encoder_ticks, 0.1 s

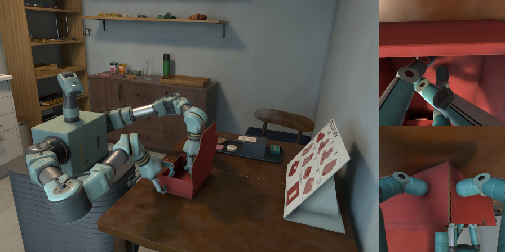R joints 95 41 -78 127 104 -87 7, 470 -63 31, 40 43 -81, -36 89 29, 37, tips 0 -27 132, 23 14 132, -22 12 132. L joints 109 19 -99 79 -108 110 44, 546 81 26, 0 0 -100, 93 36 0, 29, tips 0 -34 130, 12 -12 155, -14 -8 155. Torso joints 64. Base. Camera 793 -962 620, -24 91 -34, 96 27 4
3124,2513,1166,3494,3231,1060,2133,37,0,-27,132,23,14,132,-22,12,132,3289,2261,919,2947,824,3304,2552,29,0,-34,130,12,-12,155,-14,-8,155,64,0,0,2048

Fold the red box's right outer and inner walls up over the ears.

3165,2474,1117,3462,3280,1013,2200,23,0,-20,129,15,8,128,-16,7,128,3271,2266,918,2959,817,3286,2568,40,0,-34,130,22,-19,157,-19,-8,156,63,0,0,2048
